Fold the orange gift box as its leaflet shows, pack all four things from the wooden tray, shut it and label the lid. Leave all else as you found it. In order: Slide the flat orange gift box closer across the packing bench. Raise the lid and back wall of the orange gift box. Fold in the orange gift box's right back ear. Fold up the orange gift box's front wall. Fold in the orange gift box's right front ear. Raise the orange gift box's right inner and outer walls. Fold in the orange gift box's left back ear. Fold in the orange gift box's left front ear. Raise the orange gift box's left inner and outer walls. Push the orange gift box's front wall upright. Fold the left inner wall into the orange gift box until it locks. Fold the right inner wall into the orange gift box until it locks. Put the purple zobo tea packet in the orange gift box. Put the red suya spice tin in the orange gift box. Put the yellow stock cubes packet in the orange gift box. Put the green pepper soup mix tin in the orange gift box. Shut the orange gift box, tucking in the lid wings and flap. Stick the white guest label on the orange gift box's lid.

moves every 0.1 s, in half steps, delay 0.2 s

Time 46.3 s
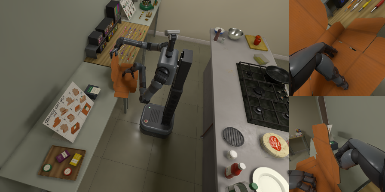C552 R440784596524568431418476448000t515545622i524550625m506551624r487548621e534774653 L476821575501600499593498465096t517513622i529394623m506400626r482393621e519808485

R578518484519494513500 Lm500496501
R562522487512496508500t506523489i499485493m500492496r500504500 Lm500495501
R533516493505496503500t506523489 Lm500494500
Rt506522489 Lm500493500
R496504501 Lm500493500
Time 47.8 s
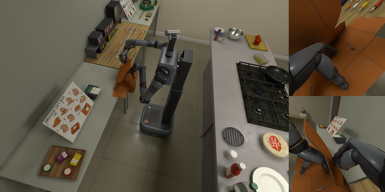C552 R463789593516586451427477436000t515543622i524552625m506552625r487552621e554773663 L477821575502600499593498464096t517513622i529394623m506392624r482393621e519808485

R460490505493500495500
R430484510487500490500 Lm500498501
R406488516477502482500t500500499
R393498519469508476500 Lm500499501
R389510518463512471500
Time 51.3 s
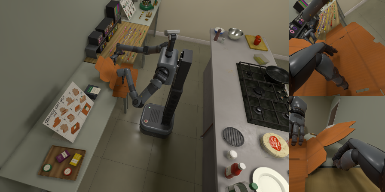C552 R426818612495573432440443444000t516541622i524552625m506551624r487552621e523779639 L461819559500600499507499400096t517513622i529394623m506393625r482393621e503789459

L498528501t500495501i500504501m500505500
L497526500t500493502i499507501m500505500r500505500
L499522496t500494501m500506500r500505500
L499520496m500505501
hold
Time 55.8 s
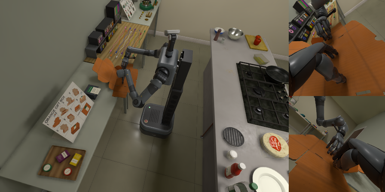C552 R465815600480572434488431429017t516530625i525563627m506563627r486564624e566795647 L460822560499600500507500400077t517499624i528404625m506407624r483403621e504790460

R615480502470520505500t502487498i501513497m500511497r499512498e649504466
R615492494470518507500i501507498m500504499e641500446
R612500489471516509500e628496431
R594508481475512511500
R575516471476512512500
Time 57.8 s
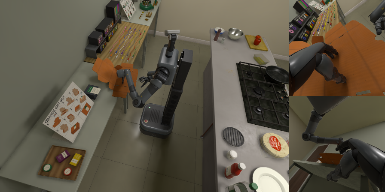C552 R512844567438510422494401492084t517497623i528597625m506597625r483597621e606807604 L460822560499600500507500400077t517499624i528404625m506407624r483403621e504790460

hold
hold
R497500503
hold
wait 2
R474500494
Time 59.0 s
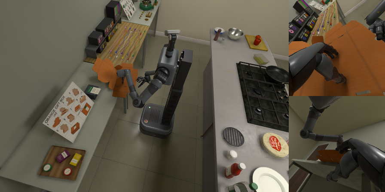C552 R503843566439510422494401492084t517497623i528597625m506597625r483597621e600809603 L460822560499600500507500400077t517499624i528404625m506407624r483403621e504790460

R497474500503500497500
R500468503505498496500m500501500
R495456507511496491500m500502500e530484527
R489444512518494487500r500501499e535480544
R477436517525490484500r500503499
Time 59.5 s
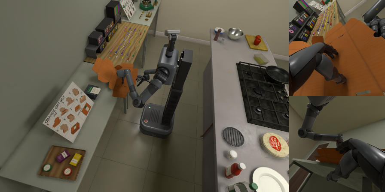C552 R500837566440514421491401489084t517497623i528597625m506596625r483595622e601809604 L460822560499600500507500400077t516499624i528404625m506407624r483403621e504790460

R461436519532488479500r499507498
R444448524537490476500r499509498
R434464524542492475500r499510498
R436484523540494476500r499511499
R442498521536496480500
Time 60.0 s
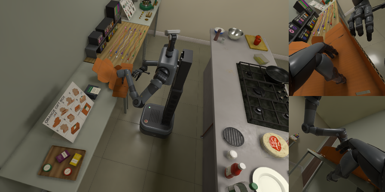C552 R491823572455551427473414456084t517497623i528597625m506597625r483592621e601802628 L460822560499600500507500400079t515500624i528404625m506405624r483403621e504790460

R463506513521498488500r499508499
R485506507508500494500
Rr500501500
Rr500498501
R502506499498502501500t500505501i500497500m500497500r500496501
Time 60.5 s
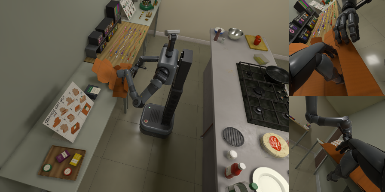C552 R484823575463567435467426442084t517497623i528597625m506597625r482603620e593799639 L460822560499600500507500400079t515500624i528404625m506405624r483403621e504790459

R523504491484504509500t500507501i500495500m500495500r501493501
R548504483469506516500i500495500m500495500
R563516478463508521500t500504500i500495500m500495500r501493501
R566530479463508524500t500503500i500495500m500495500r501494500
R552530487471504519500t500503500i500495500m500495500r500495500e534508435
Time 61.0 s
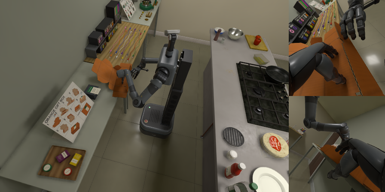C552 R490823572455553428473415455073t517503624i528592625m506592625r483598621e600801631 L460822560499600500507500400079t515500624i528404625m506405624r483403621e504790459

R534524500485500513500t499503500i500495500m500495500r500495500
R520510520498496507500i500495500m500495500r501494500
R510494536511492504500t500503500i500495500m500495500
R506484547518490503500i500495500m500495500r500495500
R503480553520490502500t500503500i500495500m500495500r500495500
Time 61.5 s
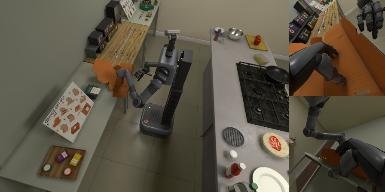C552 R501827572448535422484406469061t517507624i527583625m506584625r484588621e608803617 L460822560499600500507500400079t515500624i528404625m506405624r483403621e504790459

R501478554520488502500t500503500i500495500m500495500r500495500
R501478554521488503500t500503500i500495500m500495500r500495500e493476553
R503478553523488502500t500503500i500495500m500495500r500495500
R503478553521490500500t500504500i500495500m500495500r500495500
R503478553520490502500t500504500i500495500m500495500r500495500
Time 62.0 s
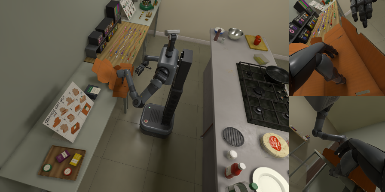C552 R502821587455549425491414449049t517511624i526576625m506576625r484581621e608798630 L460822560499600500507500400079t515500624i528404625m506405624r483403621e504790459

R503478553521488503500t500504500i500495500m500495500r500495500
R503478553521488503500t500505500i500495500m500495500r500495500
R502482548520490502500t500505500i500495500m500495500r500495500
R500488528511494501500t500506500i500495500m500495500r500495500
Rt500506500i500495500m500495500r500495500
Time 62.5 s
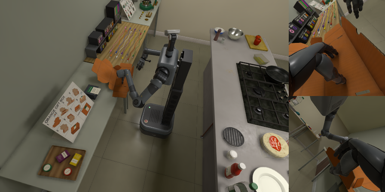C552 R504816601462562432499426433034t517517624i525568625m506568625r485573621e606791641 L460822560499600500507500400079t515500624i528404625m506405624r483403621e504790459

Rt500506500i500495500m500495500r500495500
R497502500t500506500i499495500m500495500r500495500
Rt500506500i499495500m500494500r500495500
Rt500506500i499494500m500494500r500495500
Rt500507500i499494500m500494500r500495500
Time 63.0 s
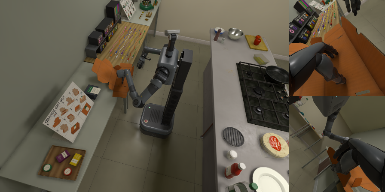C552 R504815604463565433500428430018t517526624i525560625m506560625r486565621e605790644 L460822560499600500507500400079t515500624i528404625m506405624r483403621e504790459

Rt500506500i499494500m500494500r500495500
Rt500507500r500495500
R500500497500502500500t500507499r500495500 L503522495497502497500
R506502492500506500500t500507499r500495500 L503518497497506497500
R512502487500510500500t500504499i500498499m500498499r500495500 L502516499497510497500
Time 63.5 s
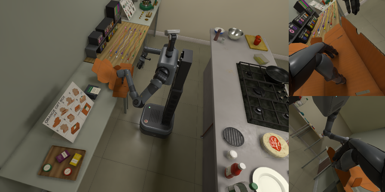C552 R504815604462564433500428430000t517536624i524552625m506552625r487557621e605790644 L460822560499600500507500400079t515500624i528404625m506405624r483403621e504790459

R519500479500514500500t501512496i499492497m500496498e543486482 L500516500497516497500
R521500475500518500500t503522490i499486493m500493496 L497516503497520497500
R521500475500518500500t502514494i499491496m500496498 L498514504497520497500
R518500477500516500500t501504499i500496499m500499500 L498514504499518498500
R510500487t501499500i500499499m500501500
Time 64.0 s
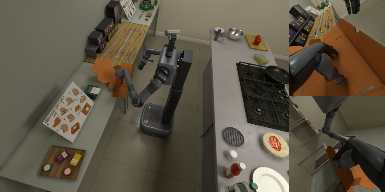C552 R509815599455565439491428431000t516543622i524551624m506549624r487551621e614787639 L459822560499600500496500400081t518503624i528404625m506407624r483403621e501789461

Ri500498499
hold
hold
R470506507500494497500
R442508515500486494500
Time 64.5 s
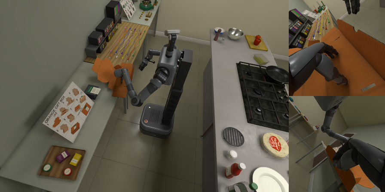C552 R511815596451565441488428431000t517540623i524552625m506550624r487551621e620785635 L459822561499600501490501401082t518503624i528404625m506406624r483403621e500788462

R423510521500482494500
R417512520502482493500
R416510519502482493500e387518540
R415510520502482493500e387512533
R416512521503482495500e385510522
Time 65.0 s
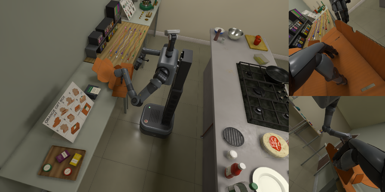C552 R494817600463567436494429430000t517540623i524552625m506551624r487551621e600792644 L459822561499600501490501401082t518503624i528404625m506406624r483403621e500788462

R420510517502482493500e390506512
R433506504501486489500e406498506
R447504487503490482500
R465502464507494471500t501502500i500497499
R479498447507498462500
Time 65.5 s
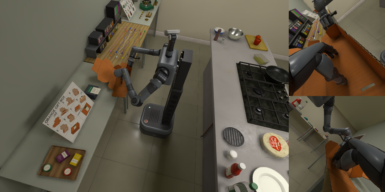C552 R475819604479570432499430428000t517540623i524552625m506551624r487551621e571794650 L459822561499600501490501401082t518503624i528404625m506405624r483403621e500788462

R495496439505500462500
R505498438502502465500
R515498443500502469500t500502499i500499500
R518500453499500477500
R511500473498500488500
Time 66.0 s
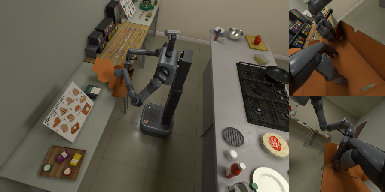C552 R474819589505575434479437426000t517540623i524551624m506550624r487551621e560793649 L459822561499600501490501401082t517503624i528404625m506405624r483403621e500788462

R500500494
R491498523503502513500
R482496547508504528500t501503499i500498499
R480494556510504533500
R478494558510504531500e509488514 L502514499496502498500
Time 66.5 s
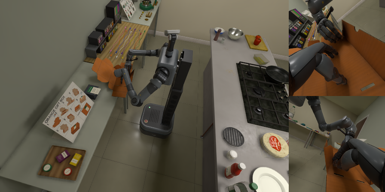C552 R475818587505576435477438425000t516540623i524551625m506551624r487551621e561793649 L459822561499600501490501401082t517503624i528404625m506405624r483403621e500788462

R466496552511506517500e492484515 L500508500490502498500
R450496550514508504500t501502500m500499500e471480512 L501502502484500500500
R436496557516512497500e454476510 L501502502487500500500t500501500i500499500m500498501
R425496566519514494500
R420494570522514495500 Lm500497501
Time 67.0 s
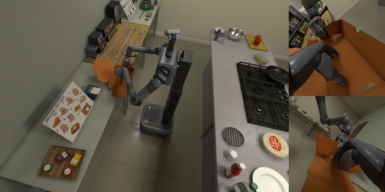C552 R464817603489582444483443419000t516540623i524551625m506550624r487551621e560789653 L459822561499600495490495401082t517503624i528404625m506405624r483403621e498787463

R422494569522514495500
R434496558519514494500 Lm500497501
R449500545515510496500 Lm500497501
R468512530510506499500 Lm500496501
R482522516506504500500
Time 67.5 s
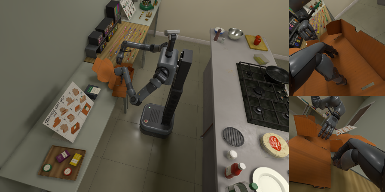C552 R444816622488592462469460414000t517540623i524551625m506550624r487551621e542780653 L459821561499600494489494401084t517504624i528403625m506404624r483403621e497786463

R492528506
R500528503
R510520502500504500500 Lm500495501
R521512503502508499500
R531510503502508499500t502511496i499491497m500497499
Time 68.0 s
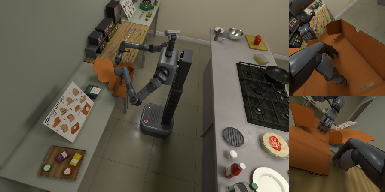C552 R442821624486593465467462413000t516541623i524552625m506550624r487551621e539780652 L459821561499600495489494401084t517504624i528403625m506404625r483403621e497786463

R534510503500510500500t504521490i499485493m500493496 Lm500496500
R532508504499512498500t504525487i499482491m500491495e552504519 Lm500496500
R532506504499512498500t504521489i499485493m500493496
R525502502499510498500t505523488i499484492m500492496
R514494501500506500500i499483492
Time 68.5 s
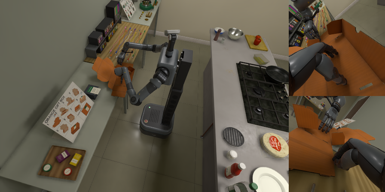C552 R450822625483593467458463417000t515545621i524551624m506551624r487551621e553782656 L459821561499600495489495401085t517504624i528403625m506401625r483403621e497787463

R501476502 Lm500499501
R496460501497500500500
R520470499491500502500 L497516497503500497500
R551486496484500509500 L499524496509500498500m500501500
R584496494475498514500 L500522494
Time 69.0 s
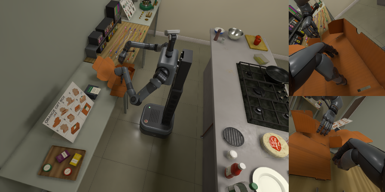C552 R452816625481592466456461419000t515545621i524551624m506551624r487551621e556781658 L459821561499600495489495401085t517504624i528403625m506401625r483403621e497787464

R604496493469498516500
R610498491465498517500t504520490i499485493m500493496e615524478 L500516497496500498500m500502501
R607498490465498517500t503512494i499490496m500495498
R595504501469502516500t502505498i500495498m500498499 Lm500502502
R581514512469504516500t501497500i500499500m500501500
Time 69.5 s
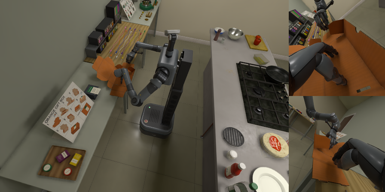C552 R477814622470577444464436432000t515545621i524551624m506551624r487551621e581786656 L459822561499600501489501401086t517504624i528403625m506401624r483403621e500788462

R569526528470510517500t500497500i500499500 Lm500503502
R558538540470514517500t500498500i500499500 Lt500499499
R545544538473514515500 Lm500504501
R530546527479512512500
R515554511484508509500m500499500e492522475
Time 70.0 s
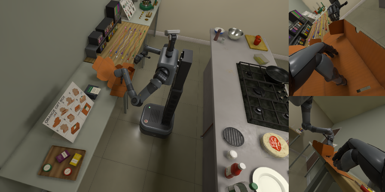C552 R496819628453553430471415455000t515540622i524551625m506552624r487551621e600794643 L459822561499600502489502401086t517504623i528403625m506401625r483403621e500788462

R503562497488506508500e480522480 Lm500504501
R498566491490506506500t501501500 Lt501498501
R497560490491506505500i500499499 Lm500505501
R496536493m500499500
Lm500505501
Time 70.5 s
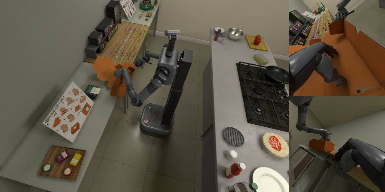C552 R499833629443539427476408469000t516540622i524551625m506551624r487551621e597800634 L459822561499600502489502401085t517504623i528403625m506402624r483403621e500788462

R497502500500500500500i500499500
hold
Rt501502500 Lm500506502
R496500498i500498499
R484500487500496500500i500497499m500499499
R472500476500494500500t501502500 Lt500498501
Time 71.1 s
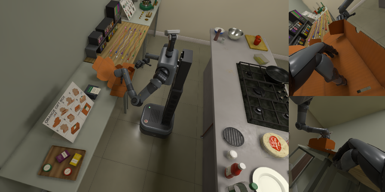C552 R498836629442537427477407471000t516540622i524551625m506551625r487551621e595802633 L459822561499600501489501401085t517504623i528403625m506402624r483403621e500788462

R471498478500494500500i500498499 Lm500505501
R477492482
R486484493502498499500 Lt500498500
R494476500
R498468501500498500500e512490511
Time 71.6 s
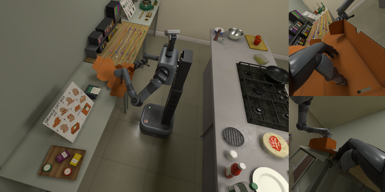C552 R493835624445537425478407470000t516540623i524551625m506551624r487551621e591804632 L459822561499600502489502401084t517504624i528403625m506403625r483403621e500788462

R497464503500496500500
R496460501500494500500
R494454500502492499500
R493442495505488496500
R489430491510482494500 Lt500497500m500505500
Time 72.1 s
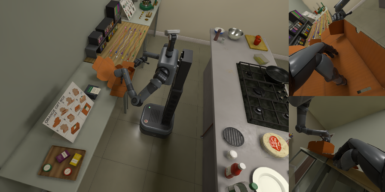C552 R493826624448538424479407469000t516541623i524551625m506551624r487551621e593801635 L459822561499600502489502401084t517504624i528403625m506403625r483403621e500788462

R485420476518478490500e497466549
R482416460522478489500e492458556
R479418444527478488500 Lm500505501
R477426433529478488500 Lt499497501
R475442421529480488500
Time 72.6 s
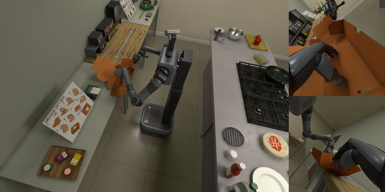C552 R491808619464551422479414453000t516540623i524551625m506550624r487551621e593794646 L459822561499600501489501401084t517504623i528403625m506403624r483403621e500788462

R476456413528484490500
R478474412528490492500 Lm500505502
R480488417528496492500e458468531
R484500425526500494500e459468526
R487506438522500495500e461476519 Lt499498500m500504501
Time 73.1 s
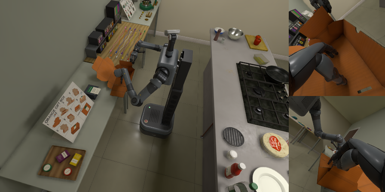C552 R485794596483576437481435427000t516540623i524551625m506550624r487551621e580783659 L459822561499600501489501401084t517503624i528403625m506403624r483403621e500788462

R490504464
R495502488503502500500
R499502498
hold
R498500504
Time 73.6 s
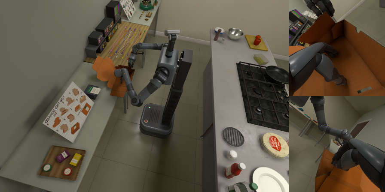C552 R483795585486584447478446419000t516540623i524551624m506550624r487551621e575780661 L459822561499600501489501401084t517503624i528403625m506403624r483403621e500788462

R502494521493500501500
R508488546487500503500
R513482568484500503500
R515476579487498503500 Lm500504502
R511474572493498501500
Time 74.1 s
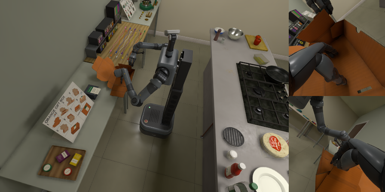C552 R484793590484581444479441422000t516540623i524551624m506550624r487551621e578781660 L459822561499600501489501401084t517503624i528403625m506403624r483403621e500788462

R505474556500500500500e511482509 L502516496
R497468534507502496500 L502504496t499499500m500503501
R489460517515502496500 L502492496
R480452504520504493500 L500480497t500501500
R479450497520504493500 L499474498m500499500
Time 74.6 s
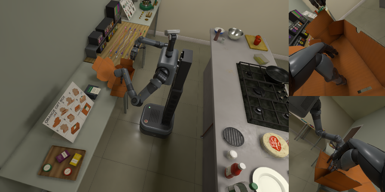C552 R487786606483579440479438424000t516540623i524551624m506551624r487551621e583778661 L459822561499600501489501401082t516502624i528403625m506404625r483403621e500788462

R488468495513504497500 L500482500t501501500m500497499
hold
hold
R501500502500500500500 L500500500
R499500498502500499500m500500501r500501500 L500498494503498500500t500497500i500502500m500502500r500503500
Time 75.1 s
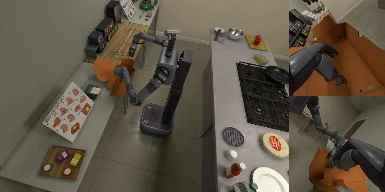C552 R483777607485587452474450417000t516540623i524551624m506551624r487551621e578770666 L459818561500600499489499401083t516503624i528403625m506404625r483403621e498786462

R490504485507500496500t501491502i501509502m500510502r499511502 L500484472517492499500t500495500i500504500m500504500r500505500
R479510468515500496500t500471503i503528503m500528503r498527503 L500474448531486497500t500495500i500504500m500505500r500505500
R469512451519502494500t500459501i504538501m500538500r497537501 L496476424537486497500t500495500i500504500m500504500r500505500
R462514440523504493500t500467499i503534498m500534498r497533498 L489486407536492499500t500496500i500504500m500505500r500505500
R459518436529504491500 L478494387537498500500t500496500i500504500m500505500r500505500e586502440
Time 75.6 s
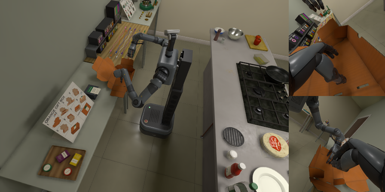C552 R481778604487589457473455415017t517530625i525563627m506563627r486564623e574768667 L459815556501599511495511401075t517498624i528407625m506407625r483407621e505787455

R456520435529504491500 L473500376538500499500t500496500i500504500m500505500r500505500e582508457
R454520434529504491500 L472502380537500497500t500496500i500504500m500505500r500505500
R456520432529504491500 L471502394533498498500t500496500i500504500m500505500r500505500
R461520441525504492500 L462502424525496495500t500496500i500504500m500505500r500505500
R467524452522504495500 L450504453518492490500t500496500i500505500m500505500r500505500
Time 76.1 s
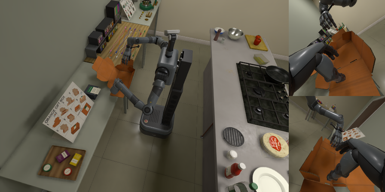C552 R469784586495599484467484407083t516497624i528597625m506597625r483597621e546761665 L452812524501588548499548412061t517492624i527414625m506415625r484416621e528789440

R473532465516502497500 L428504483511488485500t500496500i500505500m500505500r500505500
R481540474510502497500 L409506504506484482500t500496500i500505500m500506500r500505500
R486550486506502498500 L395506515503480479500t500496500i500505500m500506500r500505500
R492556494 L392506518503478479500t500496500i500505500m500506500r500505500
R496562498501500502500 L407506521503480482500t500496500i500505500m500506500r500505500
